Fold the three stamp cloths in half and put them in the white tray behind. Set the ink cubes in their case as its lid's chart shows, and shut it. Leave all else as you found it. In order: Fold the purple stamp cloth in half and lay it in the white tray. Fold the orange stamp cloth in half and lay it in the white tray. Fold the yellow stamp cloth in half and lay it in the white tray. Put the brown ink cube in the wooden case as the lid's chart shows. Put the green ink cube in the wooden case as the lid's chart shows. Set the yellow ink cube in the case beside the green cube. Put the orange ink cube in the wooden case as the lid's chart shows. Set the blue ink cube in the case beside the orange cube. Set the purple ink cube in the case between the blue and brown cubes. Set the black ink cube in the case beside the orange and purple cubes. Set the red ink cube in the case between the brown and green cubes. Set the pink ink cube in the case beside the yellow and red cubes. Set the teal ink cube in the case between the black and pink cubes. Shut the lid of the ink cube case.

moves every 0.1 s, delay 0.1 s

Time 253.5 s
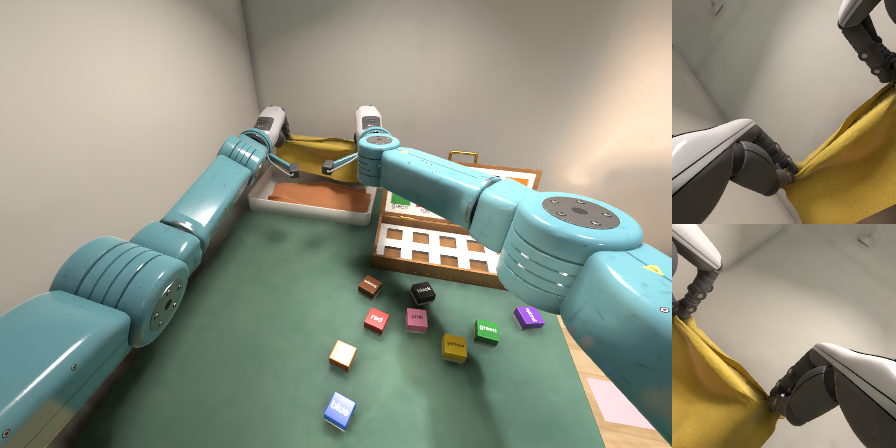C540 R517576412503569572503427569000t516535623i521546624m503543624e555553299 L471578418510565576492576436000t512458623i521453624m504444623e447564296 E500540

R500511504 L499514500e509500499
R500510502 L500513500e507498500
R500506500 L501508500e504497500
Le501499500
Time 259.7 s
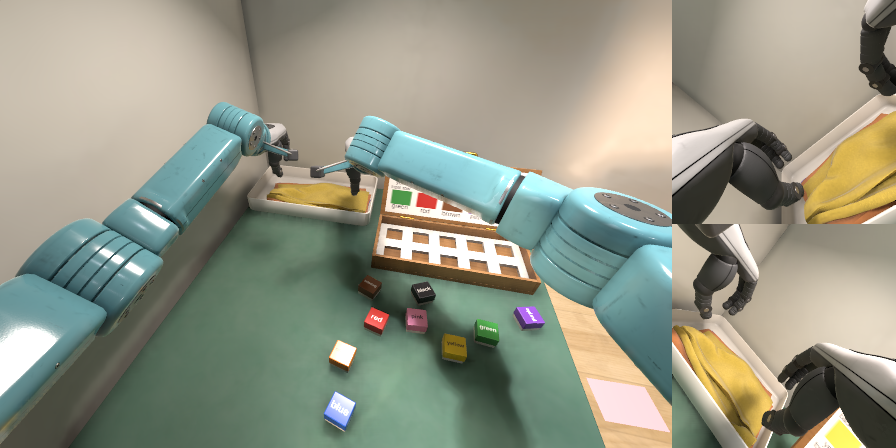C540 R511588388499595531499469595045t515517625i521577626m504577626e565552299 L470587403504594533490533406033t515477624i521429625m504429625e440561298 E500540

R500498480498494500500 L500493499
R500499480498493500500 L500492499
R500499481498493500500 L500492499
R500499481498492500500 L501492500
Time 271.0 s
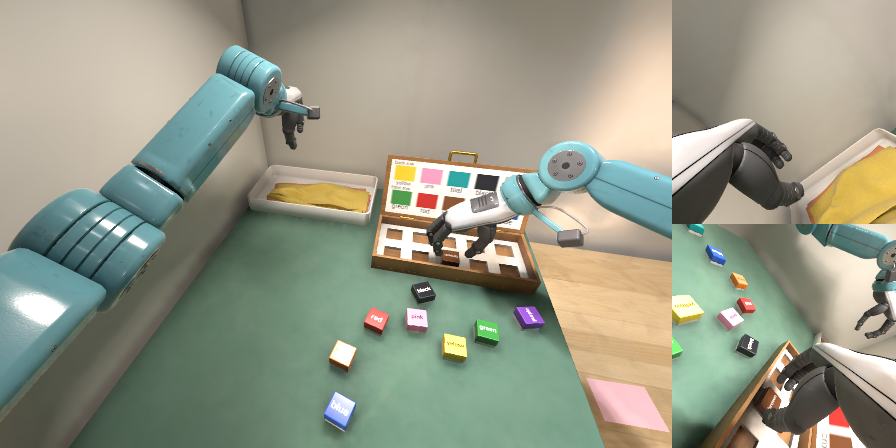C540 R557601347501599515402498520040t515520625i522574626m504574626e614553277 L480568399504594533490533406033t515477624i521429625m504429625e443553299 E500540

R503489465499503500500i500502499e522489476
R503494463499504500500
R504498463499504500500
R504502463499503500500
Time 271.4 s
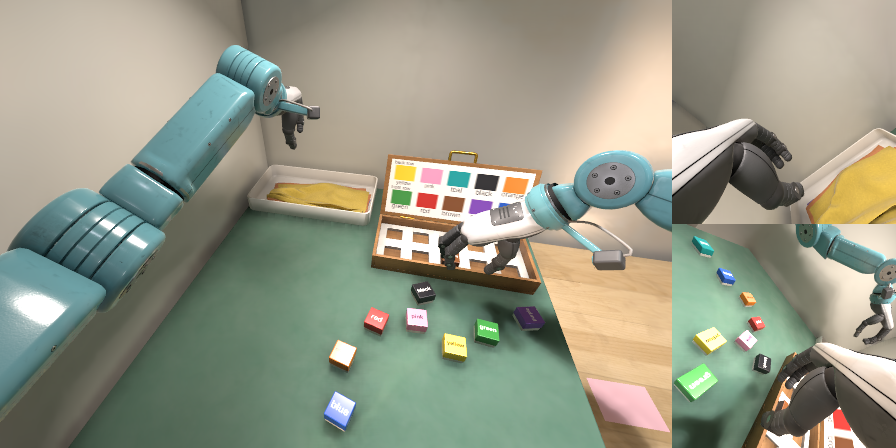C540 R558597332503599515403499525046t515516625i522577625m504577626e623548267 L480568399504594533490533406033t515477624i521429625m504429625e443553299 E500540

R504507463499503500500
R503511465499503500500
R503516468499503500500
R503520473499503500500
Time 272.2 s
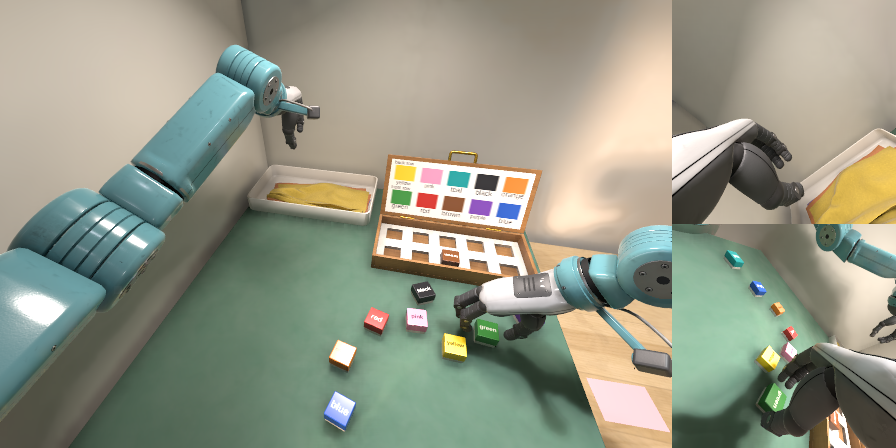C540 R561608311504599513405500532046t515516625i522577625m504577626e632549249 L480568399504594533490533406033t515477624i521429625m504429625e443553299 E500540

hold
R500501500
Rt500504499i500498500m500496499
Rt500506499i500496500m500494499
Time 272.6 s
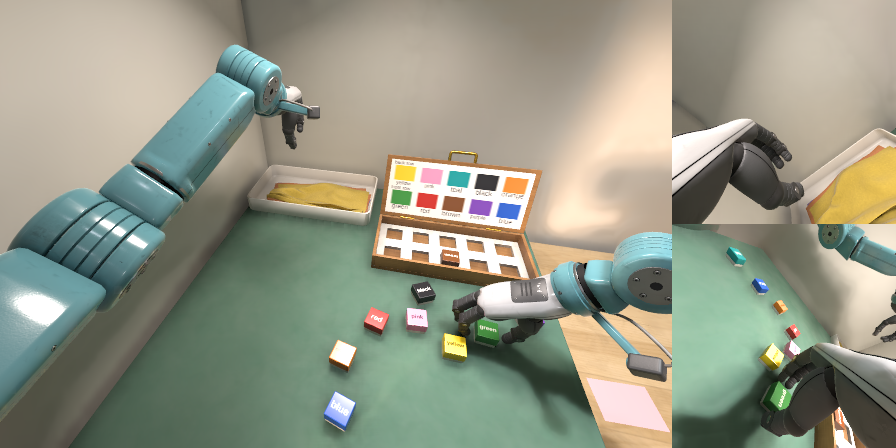C540 R561610311504599513405500532046t515516625i522577625m504577626e632550250 L480568399504594533490533406033t515477624i521429625m504429625e443553299 E500540

Rt500505500i500496500
Rt500503500i500496500m500495500
Rt500503500i500496500m500496500
Rt500503500i500496500m500496500
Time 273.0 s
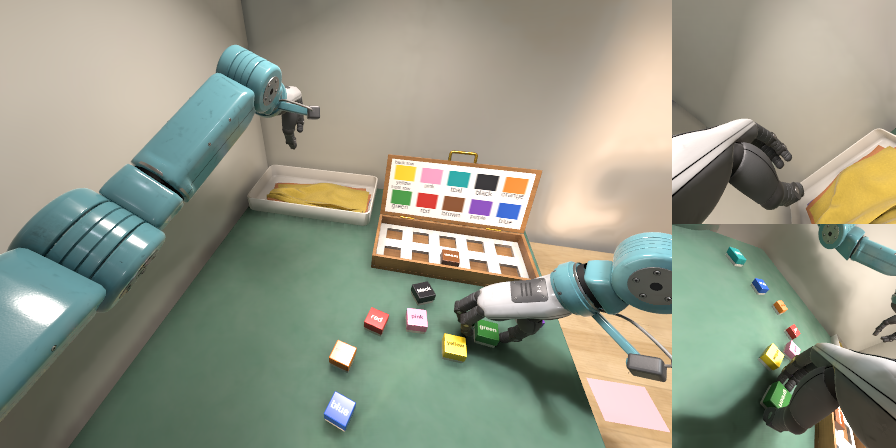C540 R561610311504599513405500532035t516522624i522572625m504570625e632550250 L480568399504594533490533406033t515477624i521429625m504429625e443553299 E500540

Rt500503500i500496500m500495500
Rt499503500i500496500
Rt499498500i500496500m500501500
Rt500501500i499500500m500499500
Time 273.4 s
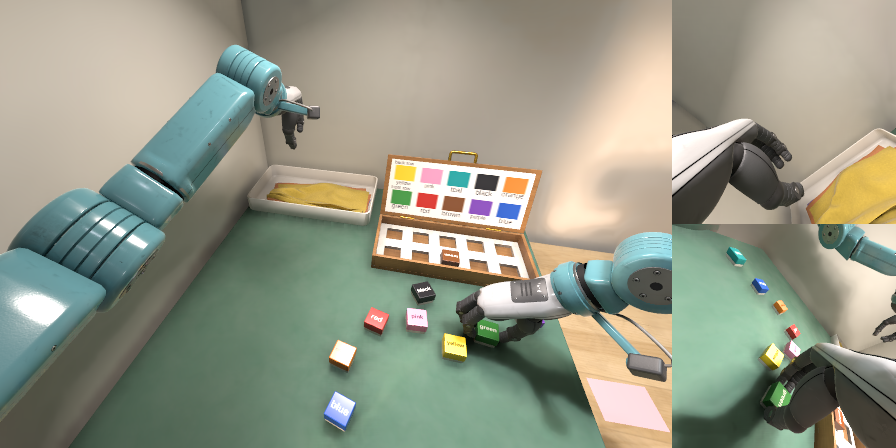C540 R561610311504599513405500532030t515523624i522568625m504567626e632550250 L480568399504594533490533406033t515477624i521429625m504429625e443553299 E500540

Rt500506499i499499499m500498499
Rt501509498i500498499m500497499
Rm500497499
Rt500506499i500497500
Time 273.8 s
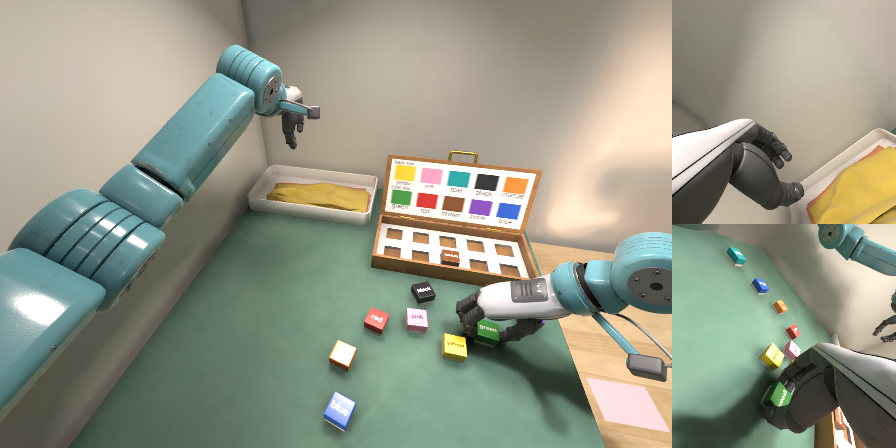C540 R561610311504599513405500532029t515524624i521568625m504567625e632550250 L480568399504594533490533406033t515477624i521429625m504429625e443553299 E500540

hold
Ri500496499
hold
R500499500
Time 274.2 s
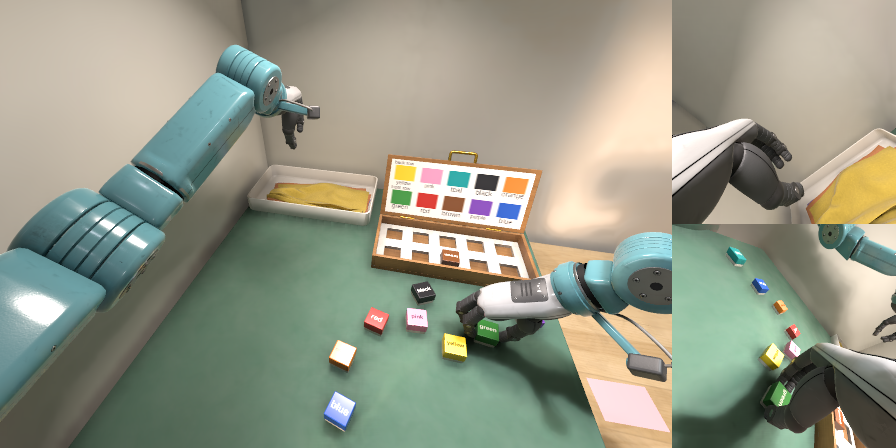C540 R561610311504599513405500532029t516524624i521568625m504567625e632550250 L480568399504594533490533406033t515477624i521429625m504429625e443553299 E500540

R500496500
R500492501
R498485503
R495480507
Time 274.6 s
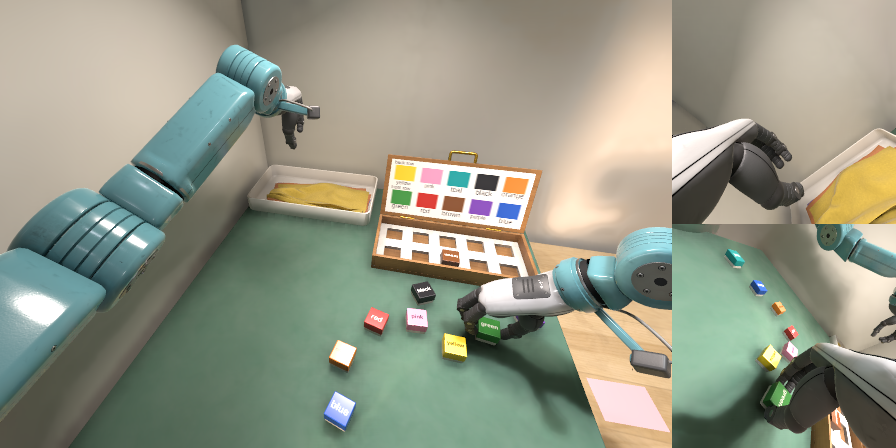C540 R561608312504599513405500532029t515524624i521567625m504567625e632550250 L480568399504594533490533406033t515477624i521429625m504429625e443553299 E500540

R489479515500499501500
R484481524501498503500e490496524
R481485529501497504500
R480488531501497504500
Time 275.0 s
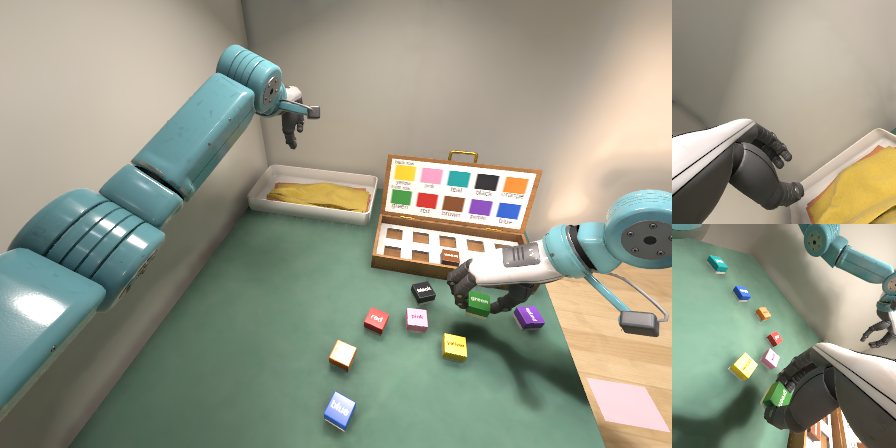C540 R555599319501599514405497530029t515524624i521567625m504567625e629548256 L480568399504594533490533406033t515477624i521429625m504429625e443553299 E500540

R478492531502497504500
R478495532502497503500
R478498532502497503500
R479500532502498504500
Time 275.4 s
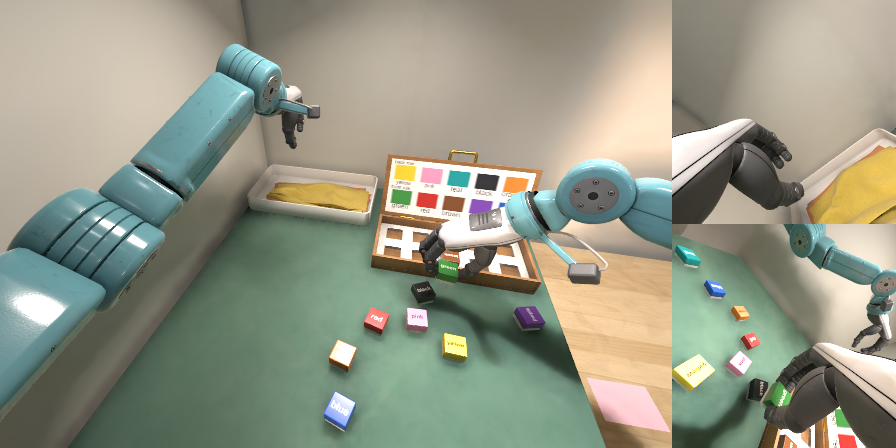C540 R546596333495599516404491525029t515524624i521567625m504567625e622549268 L480567399504594533490533406033t515477624i521429625m504429625e443553299 E500540

R479501532502498504500
R479502532502497504500
R479504531502497504500
R480506529502498504500e474506520
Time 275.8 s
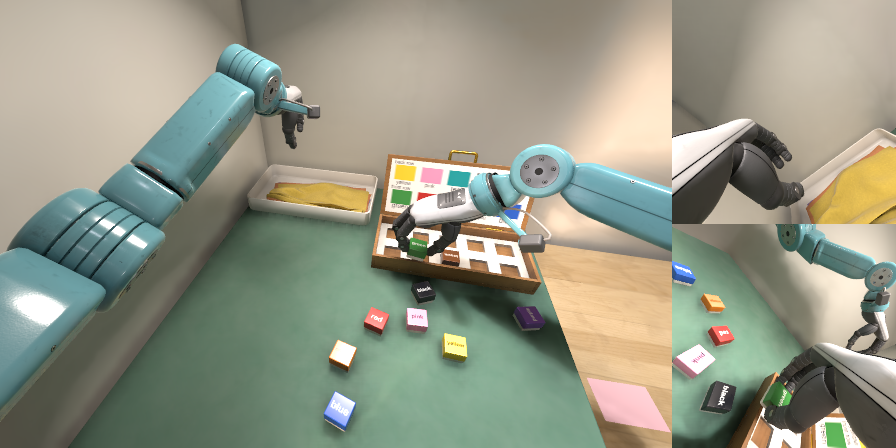C540 R537596346489598517403485521029t515524624i521567625m504567625e612553279 L480567399504594533490533406033t515477624i521429625m504429625e443553299 E500540

R485510522
R491513514501499501500
R496512507
R498508504501500501500
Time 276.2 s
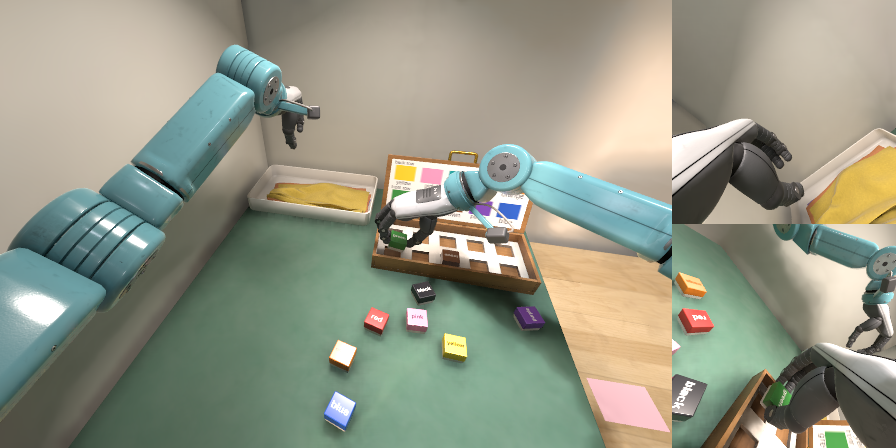C540 R531601355485597518403482519029t515524624i521567625m504567625e603556286 L480568399504594533490533406033t515477624i521429625m504429625e443553299 E500540

hold
hold
hold
hold
R500503500499500499500
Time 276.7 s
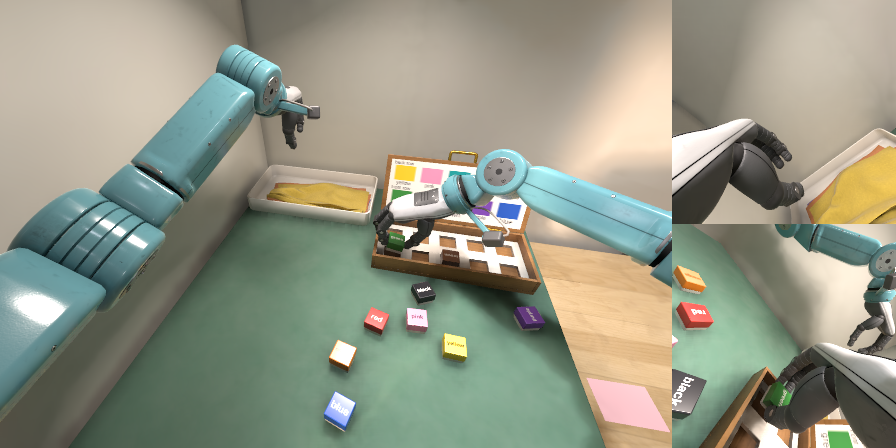C540 R531602355485597519404481519029t515524624i521567625m504567625e602557286 L480568399504594533490533406033t515477624i521429625m504429625e443553299 E500540

R499505500
R499507500499500499500
R500507500
R500506500
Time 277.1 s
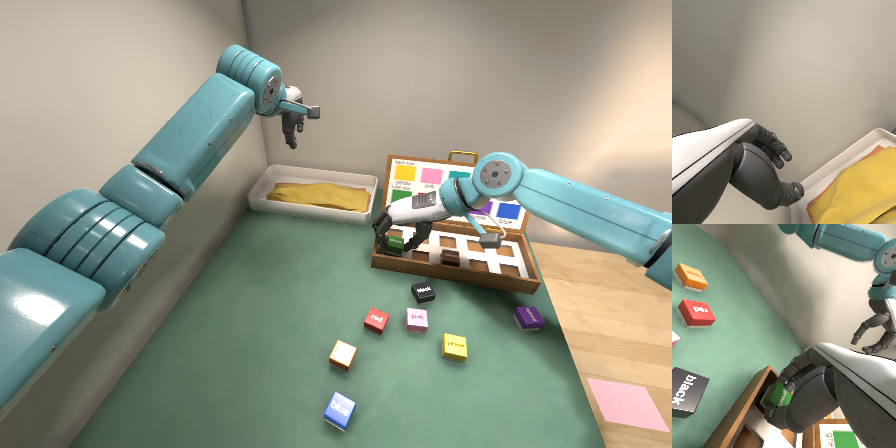C540 R530605355486597518403482519029t515524624i521567625m504567625e601558286 L480568399504594533490533406033t515477624i521429625m504429625e443553299 E500540

R500504500
R500503500
R500502500
hold
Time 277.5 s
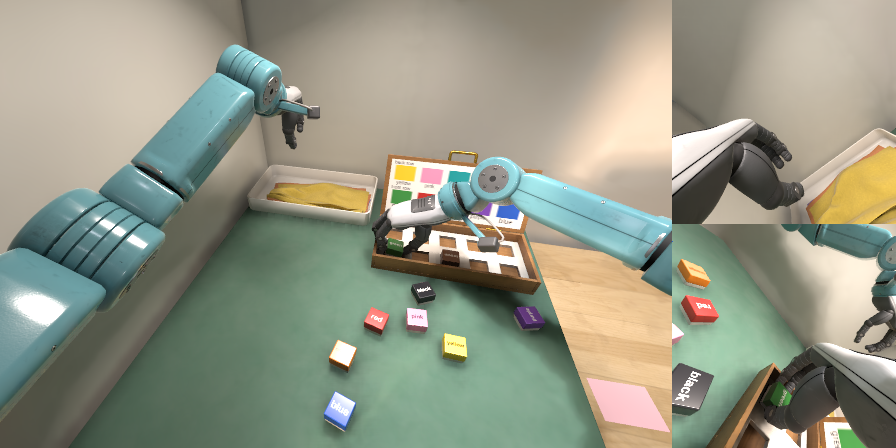C540 R530606355486597518403483519029t515524624i521567625m504567625e601559286 L480568399504594533490533406033t515477624i521429625m504429625e443553299 E500540

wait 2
Rt500503500i500499500m500498500
Rt499500500i500499500m500499500
Rt500499500i500501500m500501500
Rt500499500i500502500m500502500
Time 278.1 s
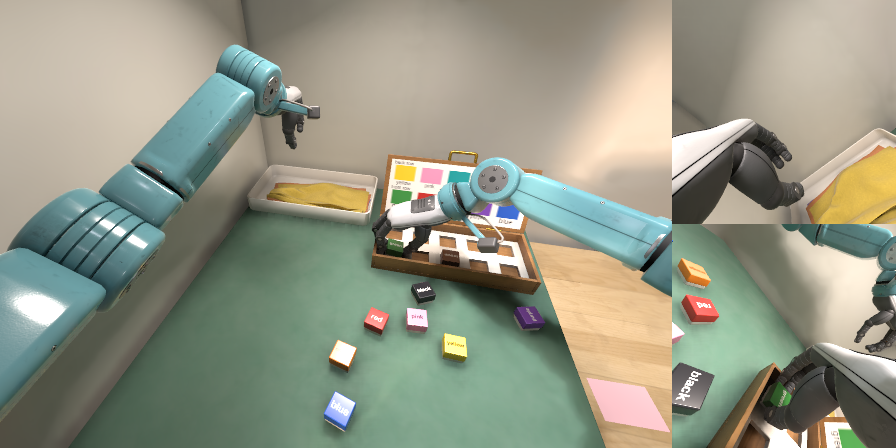C540 R530607355486597518403483519030t515523624i521568625m504567626e600559286 L480568399504594533490533406033t515477624i521429625m504429625e443553299 E500540

Rt500498500i500503500m500503500
hold
Rt500499500m500503500
hold
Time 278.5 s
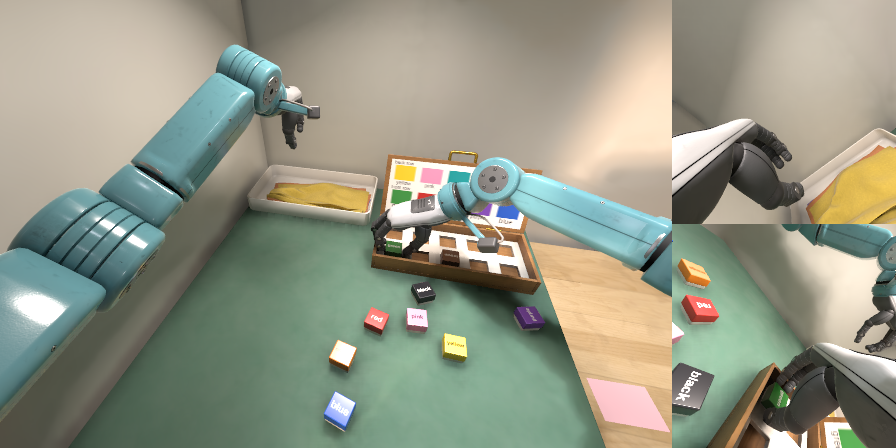C540 R530607355486597518403482519035t515521624i521571625m504570626e601559286 L480568399504594533490533406033t515477624i521429625m504429625e443553299 E500540

hold
hold
R500496500
R500492499
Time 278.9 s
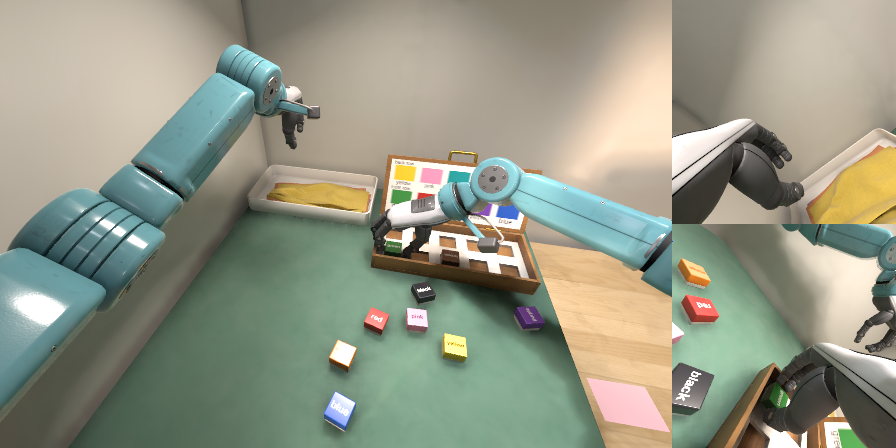C540 R530606355486597518403483519036t515521624i521571625m504572626e601559286 L480568399504594533490533406033t515477624i521429625m504429625e443553299 E500540

R502486495
R504482490499501499500t500498500i500503500m500503500
R507483479499501498500t500495500i500506500m500506500
R509487468499501497500i500506500e525486484
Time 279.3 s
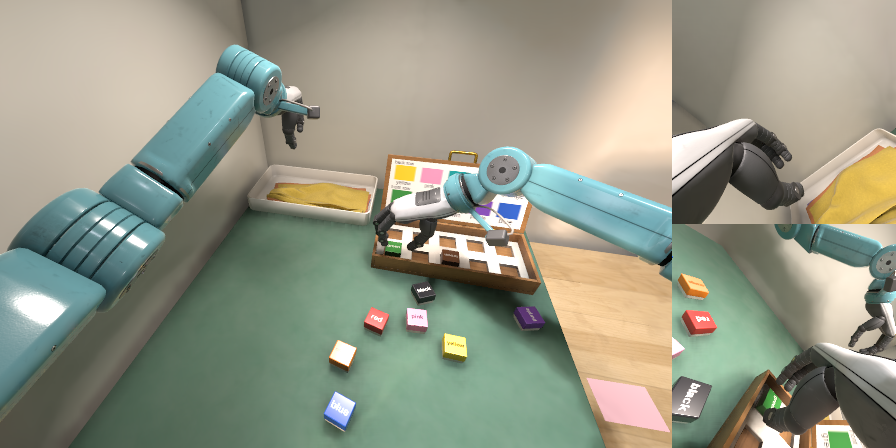C540 R532600352487598517403484520038t515520624i521573625m504574626e603556285 L480568399504594533490533406033t515477624i521429625m504429625e443553299 E500540

R511491462499501496500e527486481
R511494461499501496500e525490479
R511497462498501496500e522492479
R511499462498500497500e520493479
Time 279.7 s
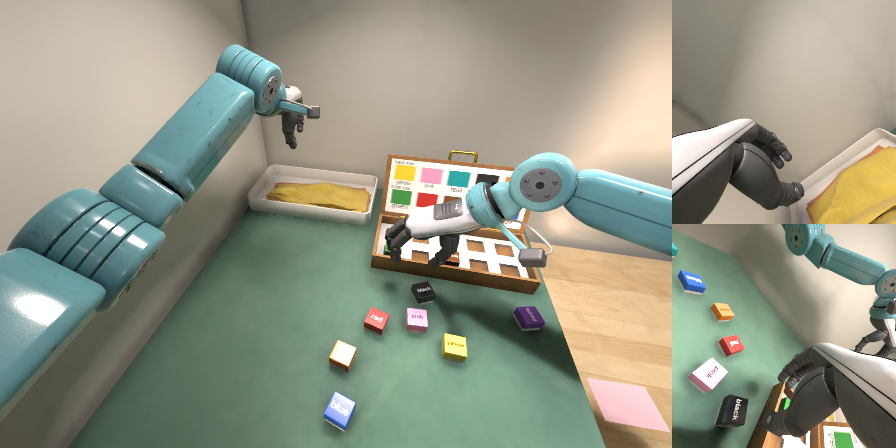C540 R536597338492598517403488522046t515516624i521577625m504578626e614551277 L480568399504594533490533406033t515477624i521429625m504429625e443553299 E500540

R511502461498500497500e520494478
R511504462499501496500
R511507462499501496500
R511510463498501496500
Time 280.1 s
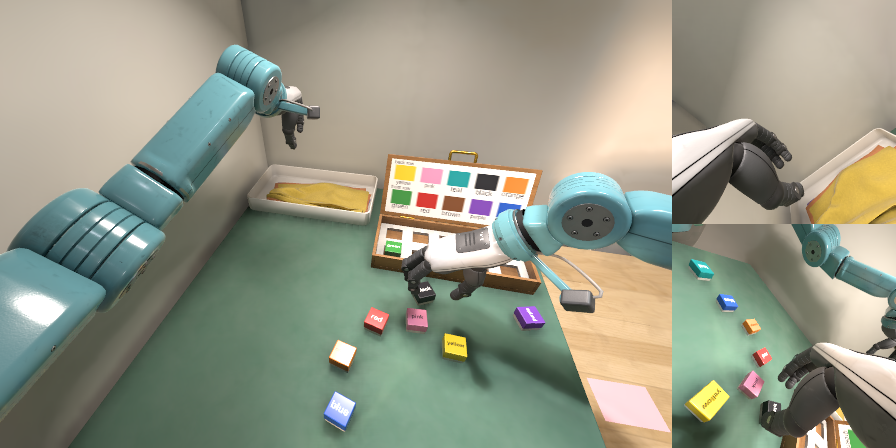C540 R541598320498599516403495523047t515516624i521577625m504578626e622549268 L480568399504594533490533406033t515477624i521429625m504429625e443553299 E500540

R511515466498501497500
R509518470499501497500 L500500500
R505520480499500498500
R502520491
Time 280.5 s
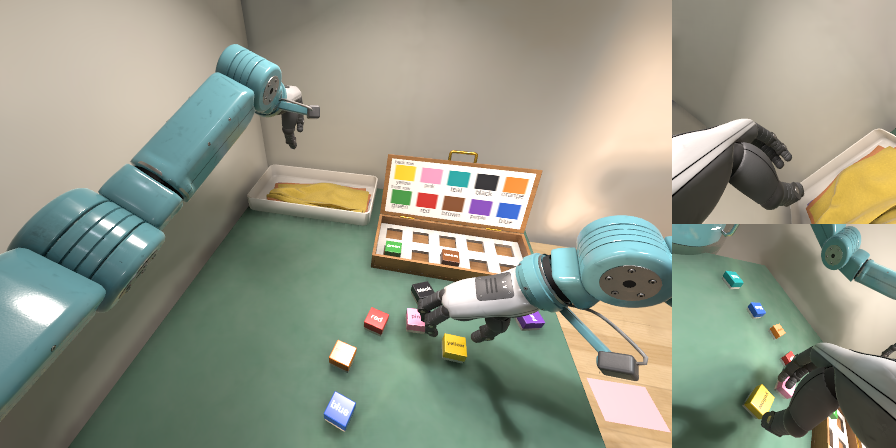C540 R545604306503599514403499525047t515516624i521577625m504578626e628549259 L480567399504594533490533406033t515477624i521429625m504429625e443553299 E500540

R501515498
R500509500
R500504500
hold
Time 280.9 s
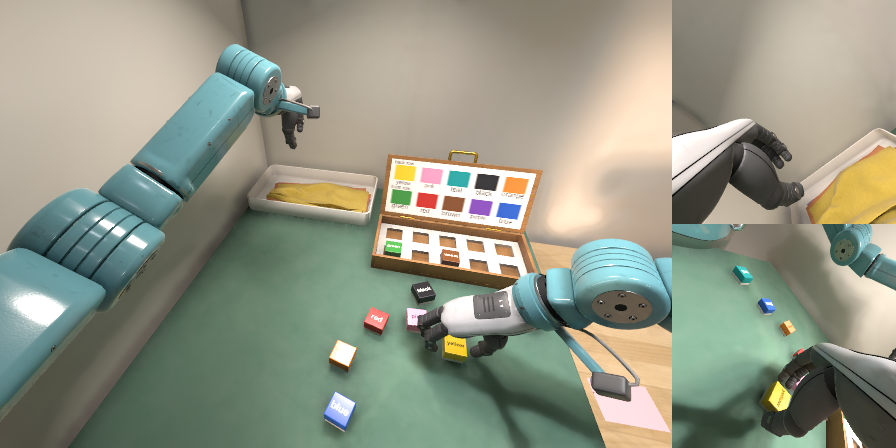C540 R546610305503599513403500524047t515516624i521577625m504578626e628551257 L480568399504594533490533406033t515477624i521429625m504429625e443553299 E500540

hold
Rt500505500i500498500m500497500
Rt500507500i500496500m500494500
Ri500496500
Rt500505500i500496500m500494500
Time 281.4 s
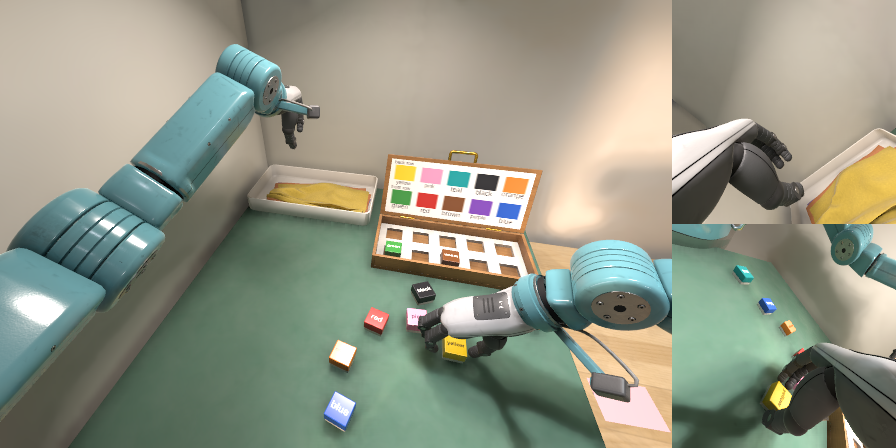C540 R546610305503599513403500524041t515520624i521576625m504575626e628551257 L480568399504594533490533406033t515477624i521429625m504429625e443553299 E500540

Rt500504500i500496500m500494500
Rt500504500i500496500m500494500
Rt500504500i500496501m500497500
Rt500499500i500496500m500500499
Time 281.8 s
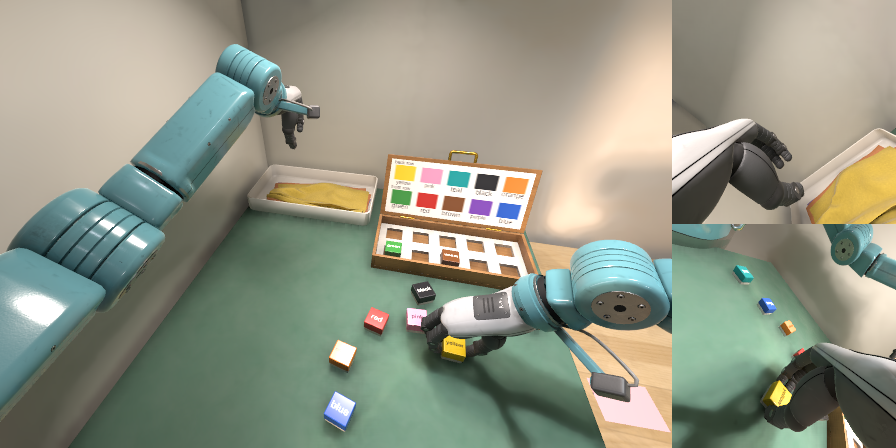C540 R546610305503599513403500524031t515524625i521571625m504569626e628551257 L480568399504594533490533406033t515477624i521429625m504429625e443553299 E500540

Rt500502500i500499500m500498499
Rt500506499i500498499m500496499
Rt501509498i500497499
hold
